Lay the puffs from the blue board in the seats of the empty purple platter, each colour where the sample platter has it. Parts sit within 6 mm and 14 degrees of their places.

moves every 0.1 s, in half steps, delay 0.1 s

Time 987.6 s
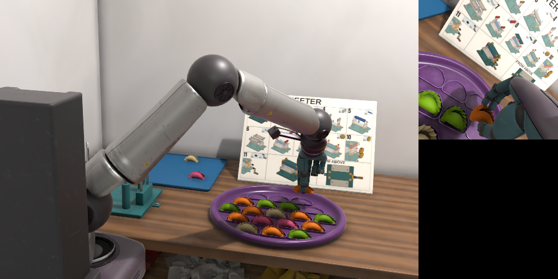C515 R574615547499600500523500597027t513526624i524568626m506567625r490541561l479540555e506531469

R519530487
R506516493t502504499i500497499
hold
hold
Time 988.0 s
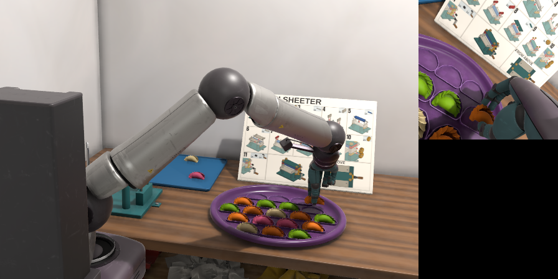C515 R579621544500600501522499598027t514526624i524567626m506567625r490541561l479540555e511536468

hold
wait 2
R497498499500498500500
R494498500
hold
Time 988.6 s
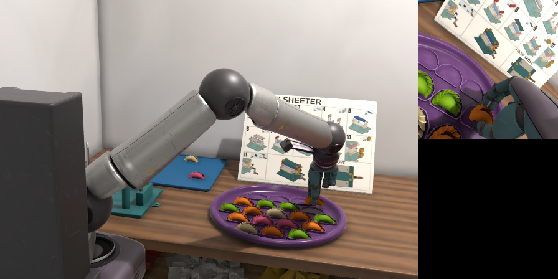C515 R580621544500600501522500598026t515526624i524567625m506567625r490541561l479540555e511536468

R494496500
hold
hold
hold
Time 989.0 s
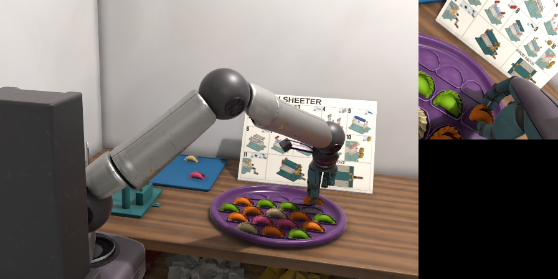C515 R579621544500600501521500598026t515526624i524567625m506567625r490541561l479540555e511536468

R497512499500506500500
R497526499499508498500
R497532499499508498500
R497530499
R497518499
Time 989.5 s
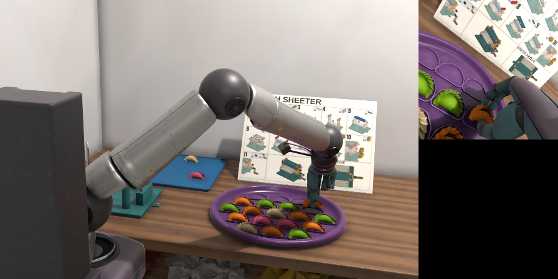C515 R579624544500600500524500597026t515526624i524567625m506567625r490541561l479540555e511536469

R497508499500502500500
hold
hold
hold
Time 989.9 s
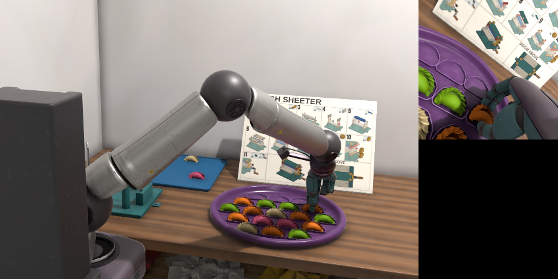C515 R579627544500600500525500597026t515526624i524567625m506567625r490541561l479540555e511537469

Rt500502500i499499500
Rt499500500i500499500m500499500
Rt500498500i500502500m500502500
Rt500496500i500504500m500505500
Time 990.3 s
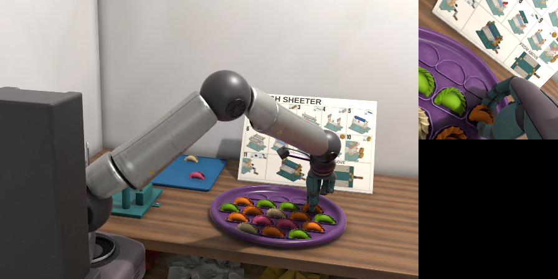C515 R579627544500600500526500597027t514525624i524568625m506567625r490541561l479540555e511537469

Rt501494500i500507500m500507500r500500501l500500501
Rt501496500i500505500r500500502l500500502
hold
Rt500499500r500500502l500500502
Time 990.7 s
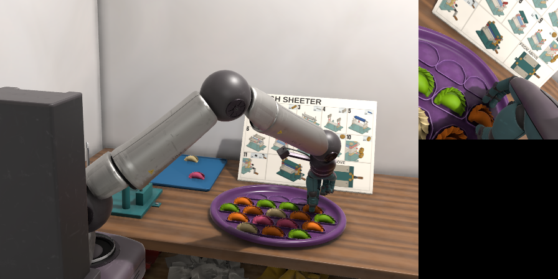C515 R579627544500600500526500597039t515520624i524574625m506574625r490541562l478540557e511537469

R497492499r500500502
R497478499r500500502
R494458500r500500502l500499501
R484438504
R461430515500498500500
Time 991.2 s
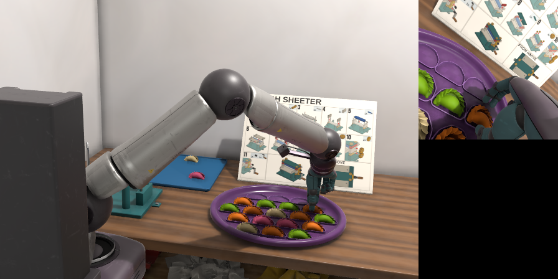C515 R579624544500600500526500597040t515520624i524574625m506574625r490541565l478540558e511536469

R428432531l501499501
R400444546
R380462557
R373478562
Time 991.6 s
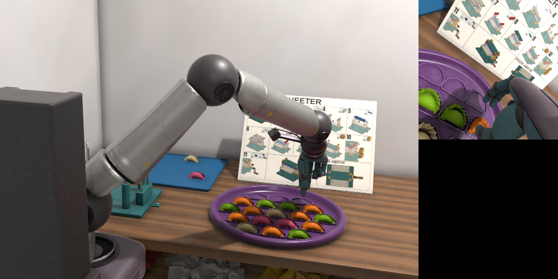C515 R571614548500600500525500597040t515520624i524574625m506574625r490541566l479539560e504528469

R371490567
R373494570
R373496572
R376498575
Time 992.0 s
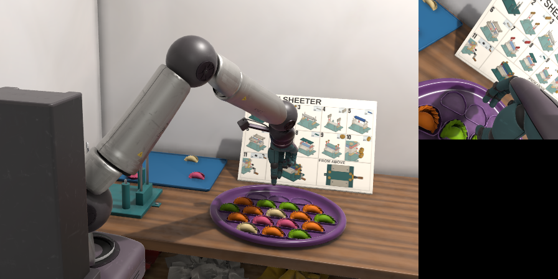C515 R551612559500600500525500597040t515520624i524574625m506574625r490541566l479539560e494521473

R378498579
R381498582
R384498585
R385498587
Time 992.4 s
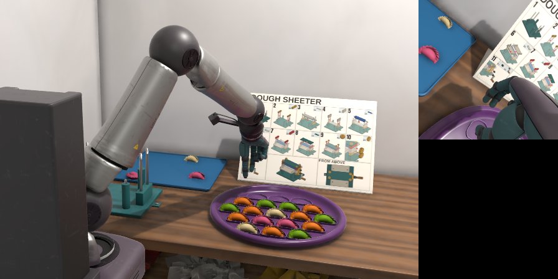C515 R533612571500600500525500597040t515520624i524574625m506574625r490541566l479539560e485517480

R388498590
R390500594
R393504597
R400512594500498500500
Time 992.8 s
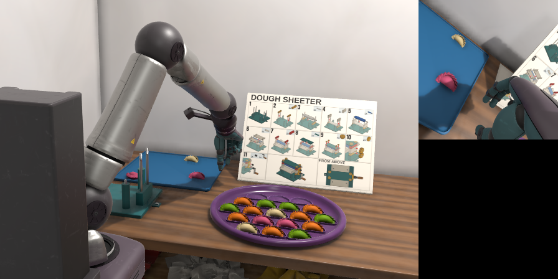C515 R515612585500600500525500597040t515520624i524574625m506574625r490541566l479539560e477516489

R412522586
R431530568
R453538545
R473532525
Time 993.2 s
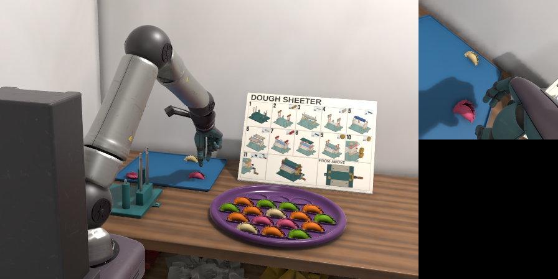C515 R501615600500600500524500597040t515520624i524574625m506574625r490541566l479539560e471519500

R487522511
hold
hold
hold
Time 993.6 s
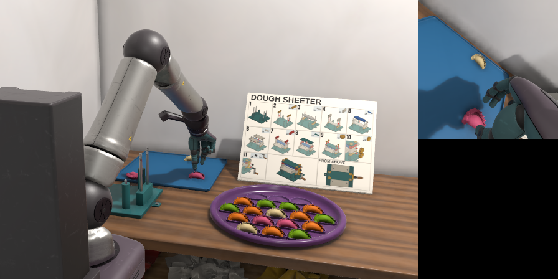C515 R497619603500600500524500597040t515520624i524574625m506574625r490541566l479539560e469521504

hold
hold
hold
R503500497
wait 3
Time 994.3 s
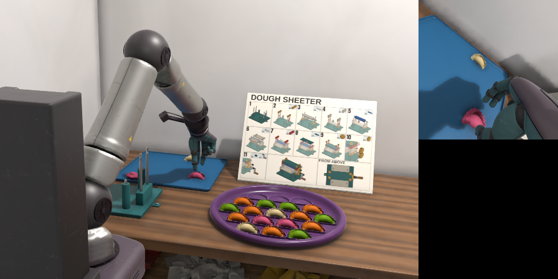C515 R498619603500600500524500597040t515520624i524574625m506574625r490541566l479539560e470521504

hold
R499520498
R499538498
R499546498
R499540498
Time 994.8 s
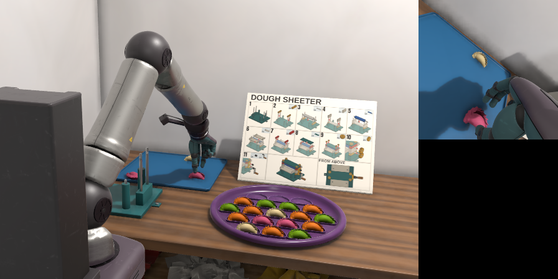C515 R498622603500600500524500597040t515520624i524574625m506574625r490541566l479539560e470522505

hold
hold
hold
hold
